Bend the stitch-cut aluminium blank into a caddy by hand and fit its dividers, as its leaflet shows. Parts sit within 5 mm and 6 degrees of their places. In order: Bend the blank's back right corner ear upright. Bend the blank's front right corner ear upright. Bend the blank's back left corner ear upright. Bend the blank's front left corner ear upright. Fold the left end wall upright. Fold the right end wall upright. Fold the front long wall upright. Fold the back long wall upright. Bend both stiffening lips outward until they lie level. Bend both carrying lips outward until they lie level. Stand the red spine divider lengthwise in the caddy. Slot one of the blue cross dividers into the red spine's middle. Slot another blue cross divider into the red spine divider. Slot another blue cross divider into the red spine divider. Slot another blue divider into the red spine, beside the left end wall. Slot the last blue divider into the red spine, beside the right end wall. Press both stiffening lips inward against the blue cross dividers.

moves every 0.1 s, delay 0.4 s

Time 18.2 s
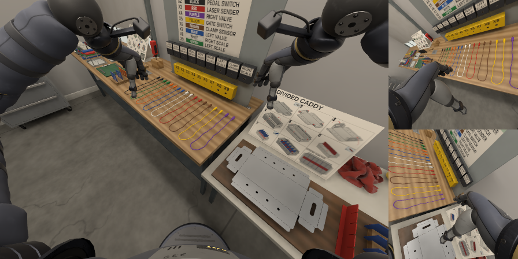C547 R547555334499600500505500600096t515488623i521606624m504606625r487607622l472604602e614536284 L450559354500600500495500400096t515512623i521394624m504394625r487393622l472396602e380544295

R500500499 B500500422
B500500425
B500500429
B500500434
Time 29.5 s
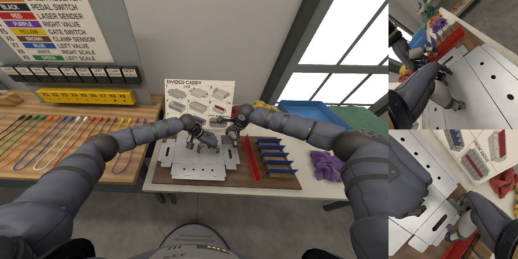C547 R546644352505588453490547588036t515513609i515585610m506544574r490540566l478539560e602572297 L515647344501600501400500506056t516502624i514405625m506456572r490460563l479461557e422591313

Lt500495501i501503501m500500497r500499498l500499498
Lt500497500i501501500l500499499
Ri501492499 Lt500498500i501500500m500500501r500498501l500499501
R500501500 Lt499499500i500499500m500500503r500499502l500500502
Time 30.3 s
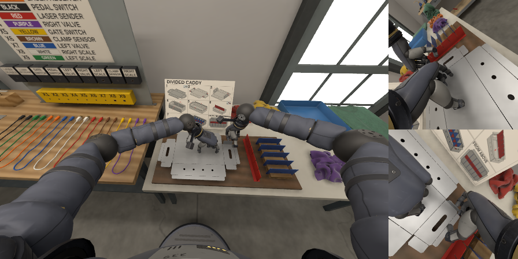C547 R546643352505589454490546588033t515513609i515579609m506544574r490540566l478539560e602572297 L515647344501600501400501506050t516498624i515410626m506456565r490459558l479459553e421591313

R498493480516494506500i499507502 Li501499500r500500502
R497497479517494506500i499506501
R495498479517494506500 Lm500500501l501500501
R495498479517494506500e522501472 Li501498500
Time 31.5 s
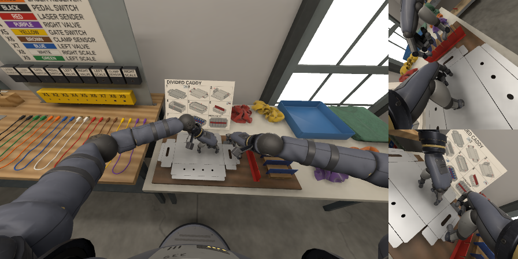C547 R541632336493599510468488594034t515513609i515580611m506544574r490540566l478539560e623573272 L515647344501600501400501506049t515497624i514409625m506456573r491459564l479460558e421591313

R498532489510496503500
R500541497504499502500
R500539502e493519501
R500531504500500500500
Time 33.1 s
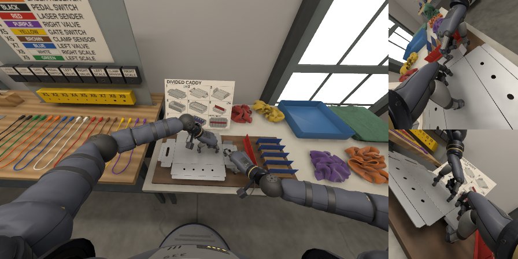C547 R538647329479588543461452579036t516511611i515580611m506544574r490540566l478539560e625586256 L515647344501600501400501506049t515497624i514409625m506456573r491459565l479460558e421591312

Rt498505497
Rt497505497
hold
Rt496505498
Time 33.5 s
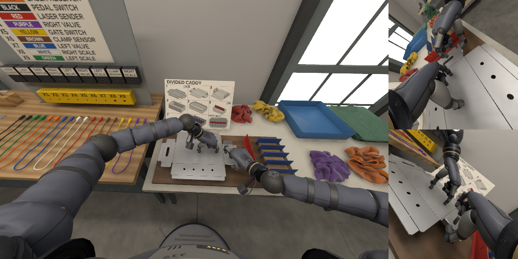C547 R538643331479588543461452579035t517511610i515580611m506544574r490540566l478539560e625585257 L515647344501600501400501506049t515497624i514409625m506456573r491459565l479460558e421591313

hold
Rt495504499
hold
R501502505
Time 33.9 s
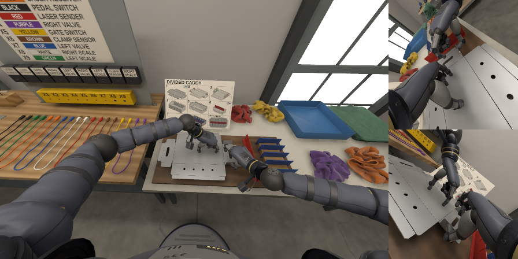C547 R538643333479588542461453579034t518513608i515580611m506544574r490540566l478539560e625584258 L515647345501600501400501506049t515497624i514409625m506456573r491459565l479460558e421591313

hold
Rt497502500
hold
R501501503t495500504i500504505 L496514499t500502500m500500501l500501501
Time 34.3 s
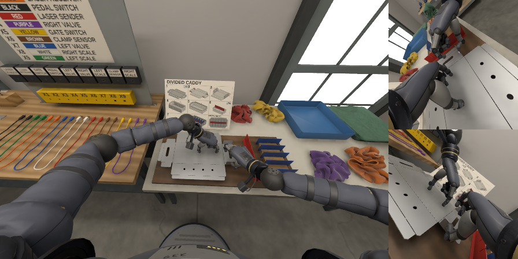C547 R538642333479588542461453579032t517514608i515580611m506544574r490540566l478539560e625584258 L515647345501600501400501506049t515497624i514409625m506456573r491459565l479460558e421591313

R501494497t493494514i500512515 L496495499i501498500
R500486492500499499500t494490515i500510514 L495474500498499501500t500504500i501497500
R493482494498495498500t496492511 L490468505498492502500t500504500i501498500m500500501
R484483499497490496500t502494503i500502501 L481479507497486504500r499500501e484482502
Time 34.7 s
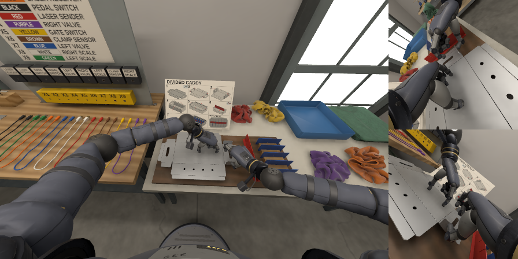C547 R538642333479588542461453579032t516514608i515580611m506544574r490540566l478539560e625584258 L515647345501600501400500506049t515497624i514409625m506456573r491459565l479460558e421591313

R479490504496487494500t505497501 L477493508496483505500
R478498507496486494500t505496500e491487530 L477499510496482505500
R478501509496485494500 L477501511496482506500
R478501508496485494500 L477501510496482506500
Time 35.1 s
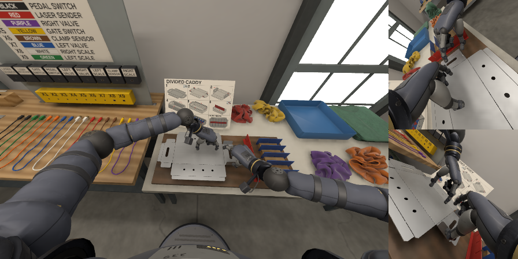C547 R537637330479589541458454578048t510505624i515592625m506544574r490540566l478539560e626581256 L512639344498600499400498501054t515500624i515406625m506456574r491460565l479461559e418586312

R477501507496486494500 L477501509496482506500
R476501507496486494500 L476501509496482505500
R476500508496485494500 L476501510496483505500
R477501508496485494500 L476501510496483506500
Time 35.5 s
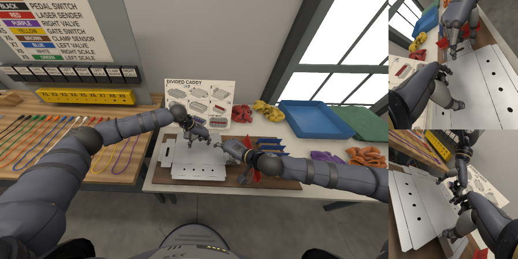C547 R529634332479592533441461571052t514501625i515594625m506544574r490540566l478539560e623575269 L503637347493599492403491478056t515502624i515405625m506456574r490460566l479461559e412582312

R477501508496486494500 L477501510496482506500
R477501507496486494500 L477501509496482506500e495492500
R477500507496486494500 L476501509496482506500e495492500
R478500508496486494500 L477500509496483505500e495494499
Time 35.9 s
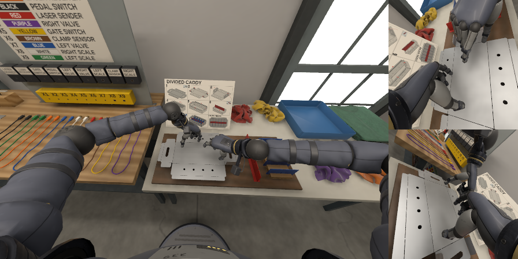C547 R517635336482596522422473556053t515500624i515594625m506544574r490540566l478539560e615566285 L491637352487598482415480451056t515502624i515405625m506456574r490460566l479461559e407580311

R482501507497489495500 L482501507496487504500
R488500505498493496500 L487500506498491503500
R491500503498495497500e464479506 L490500504499492503500
R491499504499494498500e477491504 L491500504498492503500
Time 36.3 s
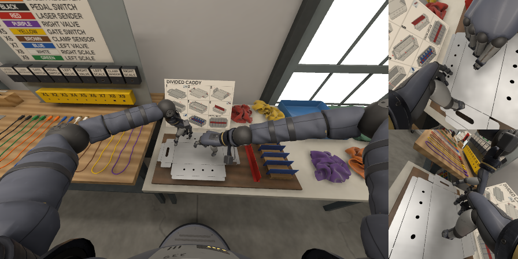C547 R507635339487598512410483539053t515500624i515594625m506544574r490540566l478539560e598548301 L481638356485595473434470432056t515502624i515405625m506456574r490460566l479461559e404577311

R488500504498492497500e480498505 L488500505498491503500
R483501506497490495500e472499506 L483500507497487504500
R480504506496488494500e466502507 L478502508496484505500
R481509505497489495500 L478502508496485505500
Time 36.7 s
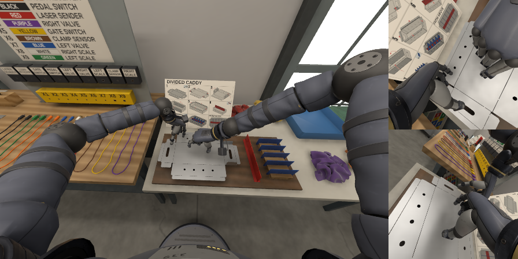C547 R502635341491599507404490527053t515500624i515594625m506544574r490540566l478539560e576531308 L475638358485593466447464423056t515502624i515405625m506456574r490460566l479461559e404576311

R487512504498492497500 L481500507497487504500
R494512502e491512504 L488500505498491503500
R499509500500499500500e501511503 L494500503499494502500
R500505499e503508502 L498500501
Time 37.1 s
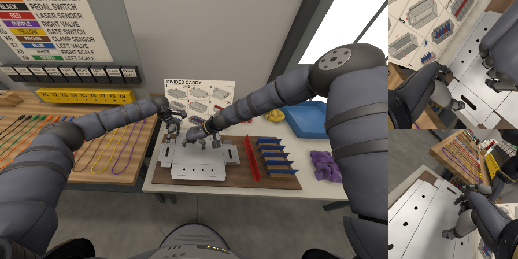C547 R495636343497600502401497513053t515500624i515594625m506544574r490540566l478539560e564530311 L468638361487590459465457417056t515502624i515405625m506456574r490460566l479461559e403575311

hold
hold
hold
R501509501 L501507499t500494500i500507498
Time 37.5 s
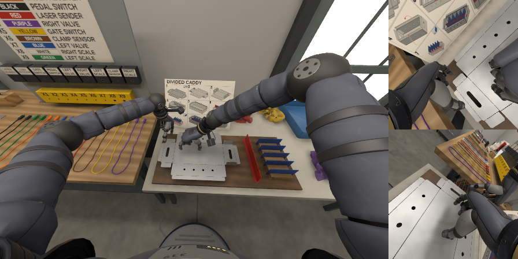C547 R492641344500600500400500505053t515500624i515594625m506544574r490540566l478539560e558535313 L462638363489588454480453414056t515502624i515405625m506456574r490460566l479461559e403574311

R501518501e503519504 L501514499t501490495i500513488
R500519500e503520504 L500517500t500487487i500513485
R500514500e501515503 L500516500t500492489i500504492
R500512500e502513502 L500513500t499498494i500501495
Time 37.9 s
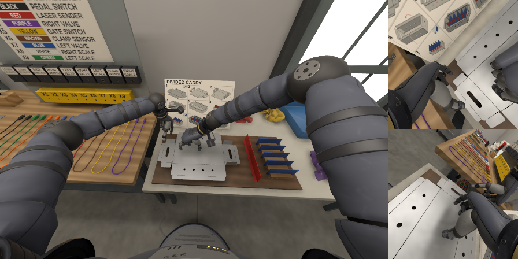C547 R492641344500600500400500505053t515500624i515594625m506544574r490540566l478539560e559536313 L462638364489588454480453414056t515502624i515405625m506456574r490460566l479461559e403574311

R501516499e502515502 L499511500t500499498i500502498
R502517500t499502500e501514502 L500511502t498498496i500501497
R502517500t499503500e500513502 L500512503t500498496i500500499
Re500513502 L500512503i500499500
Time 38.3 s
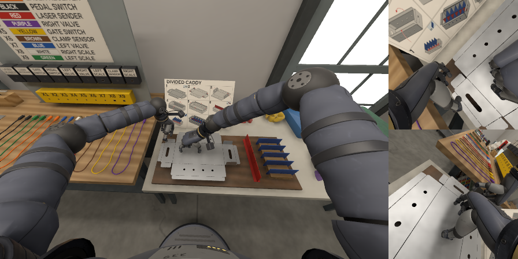C547 R491647345500600500400500506054t516499624i515594625m506544574r490540566l478539560e559542314 L462644364489588454480453414035t515489614i515419612m506456574r490460566l479461559e403577310

Rt499504501i500501501 L500511500
Rt499505501 L499507492
L498504486
L499499490
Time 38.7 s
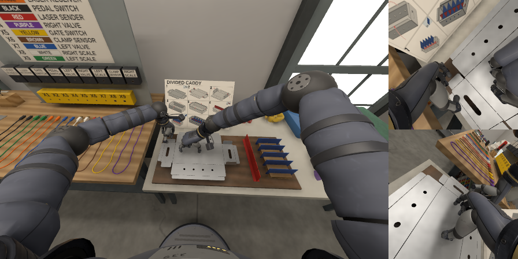C547 R491647346499600501400499506055t515498624i515593625m506544574r490540566l478539560e560544316 L462648364489589455480453414034t514487611i515420610m506456574r490460566l479461559e404580312

Rt498505501 L499495497
Rt499507501i500499500 L500494502
Rt499511501i500495500m500500497r500500498l501501498 L500493504
Rt499514501i500491501r500500497 L500491503i500503499
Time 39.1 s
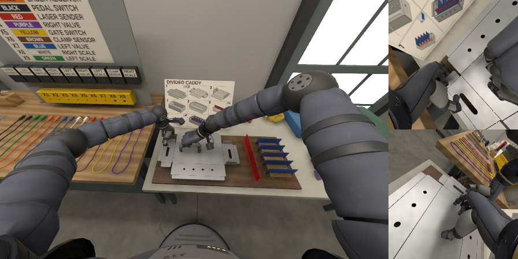C547 R491647346499600501400499506055t516498624i515593626m506544574r490540566l478539560e560543315 L461651360489589455480454414033t515487609i515420610m506456574r490460566l479461559e402581310

Rm500500497l501500497 L500490502i500504499
Rt499512501i500492501m500500497r500500497l501500497 L500490501e496493500
Ri500493501m500500497r500500497 L500491500i500507498e496492500
Rt499513501i500491501m500500497l500500498 L500492498i501508497
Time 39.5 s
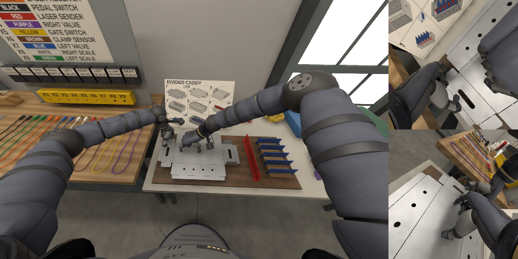C547 R491647346499600501400499506055t516498624i515593626m506544574r490540566l478539560e560543315 L461649359489588454480453414035t515487609i515417611m506456574r490460566l479461559e401580309

Rm500500497r500500497l500500498 L500493496i501510497
Rt499514501m500500497l500500498 Li501511497
Ri500490501m500500497r500501497l500501498 Li502512497
Rt499515501m500500497l500501498 Li501512497
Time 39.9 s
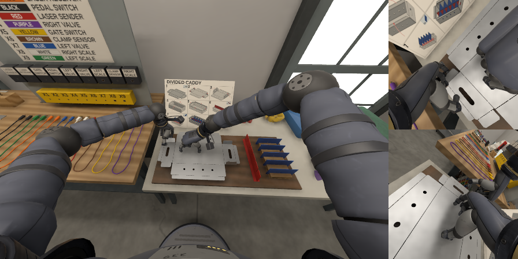C547 R491647346499600501400499506055t516498624i515592626m506544569r490540562l479540556e560543315 L461646358489588454480453414036t515487609i515414612m506456574r490460566l479461559e400578309

Rr500501498l500501498 Li501512497
Rm500501498r500501498 L499502500i501511497
Rl500501499 Li501510498
Rr499501499
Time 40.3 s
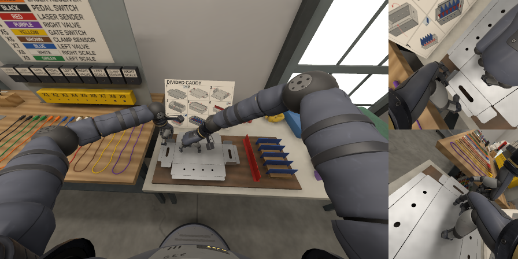C547 R491647346499600501400499506055t516498624i515592626m506544566r490540559l479540553e561544315 L461644357489588455480453414035t515487609i515416611m506456574r490460566l479461559e399577309

Rr499502499
hold
hold
L500490506i501507499
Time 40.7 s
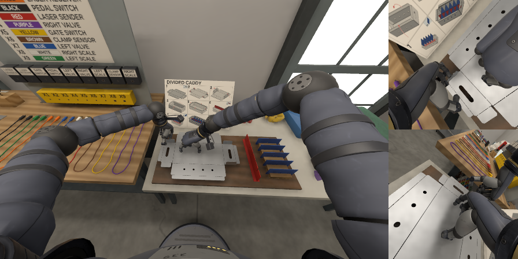C547 R491647346499600501400499506055t516498624i515592626m506544563r490541557l478541551e560543315 L461643357490589455480454414033t515487609i515420609m506456574r490460566l479461559e398577309

L500479510501501499500
L501479501507503497500i500503500
L501487488513505495500i499495501
L501494481516506493500i499493502
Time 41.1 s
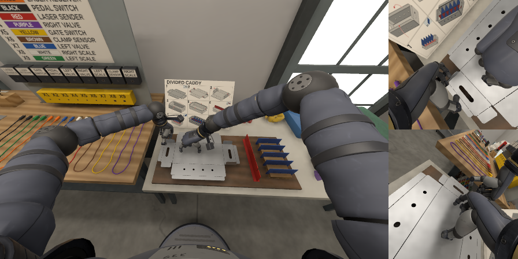C547 R491647346499600501400499506055t516498624i515592626m506545563r490543556l478542551e560543315 L461643357490589455480454414033t515487609i515421610m506456574r490460566l479461559e398577309

R502518499 L502498479516506493500i499494501
L503499480516506493500
L502499480516506493500
L501499480516506493500
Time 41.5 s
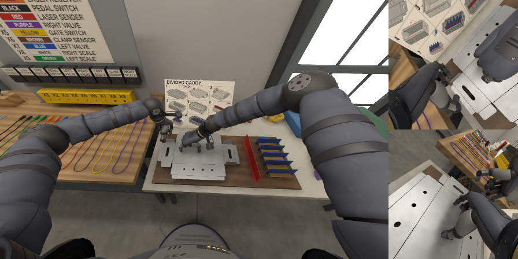C547 R491647346499600501400499506055t516499624i515592626m506545563r490543556l478542551e560543315 L462634356492593465475464410030t515487609i516426609m506456574r490460566l479461559e393574307

L501500479516506493500
R502518500 L502500479516506492500e480504472
L502500480516506492500
L501502480517506493500
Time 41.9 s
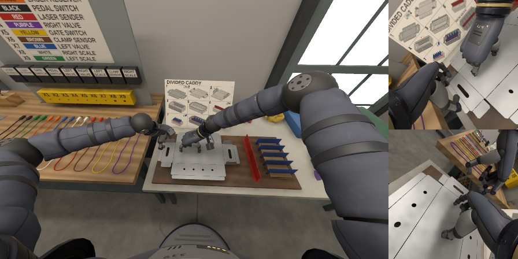C547 R491647346499600501400499506055t515499624i515592626m506545563r490543556l478542551e560544316 L463633347500600490464491407033t515487609i515420610m506456574r490460566l479461559e381576296

L501503481517506493500
L501510482516506493500
L501520483515505494500
L501533490510504496500
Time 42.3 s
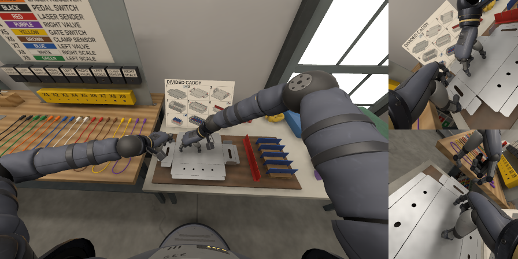C547 R491647346499600501400499506055t515499624i515592626m506545563r490543556l478542551e560543316 L464631338512598515456519412033t515487609i515420610m506456574r490460566l479461559e372578284

L500542498
L500539502
L500531504e507514500
L500519513e506507506
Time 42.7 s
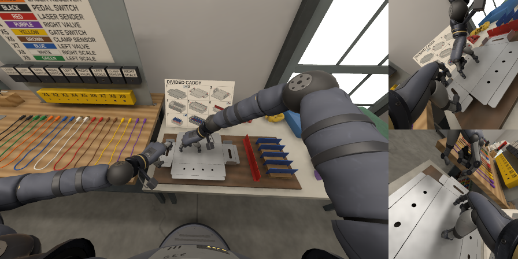C547 R491647346499600501400499506055t515499624i515592626m506545563r490543556l478542551e560543316 L465635330523590537452544424033t515487609i515420610m506456574r490460566l479461559e367583271

L500508520
L500499516
L499493509
L499492504
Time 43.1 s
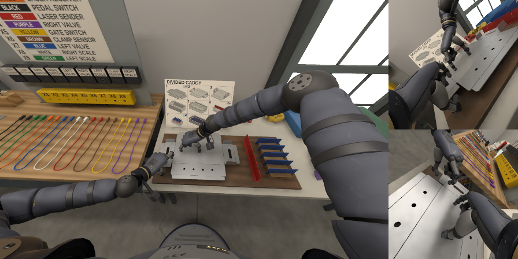C547 R491647346499600501400499506055t516499624i515592626m506545563r490543556l478542551e560543315 L466650328525588539452547426033t515487609i515420610m506456574r490460566l479461559e369592267

L500491503
L500489504
L500489505
L500491507t499497498
